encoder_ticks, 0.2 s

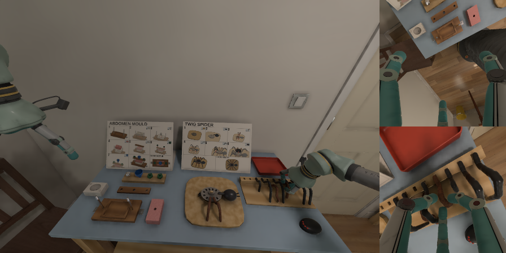R joints 81 71 -95 94 -122 72 -21, 517 -475 72, 29 -1 -96, -85 -47 -25, 23, tips 0 -20 147, 17 9 146, -16 10 146. L joints 147 66 -117 106 -116 140 -105, 368 399 396, 0 0 -100, 0 -100 0, 142, tips 0 82 147, 71 -41 147, -71 -41 147. Torso joints 371. Base. Camera 115 1 631, 87 1 -50, 1 -100 0
2966,2855,965,3114,658,2864,1804,23,0,-20,147,17,9,146,-16,10,146,3720,2801,712,3251,729,3637,854,142,0,82,147,71,-41,147,-71,-41,147,371,0,0,2048

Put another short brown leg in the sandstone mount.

2966,2855,965,3114,658,2864,1804,14,0,-15,147,13,7,146,-12,7,146,3720,2801,712,3251,728,3637,854,142,0,82,147,71,-41,147,-71,-41,147,371,0,0,2048
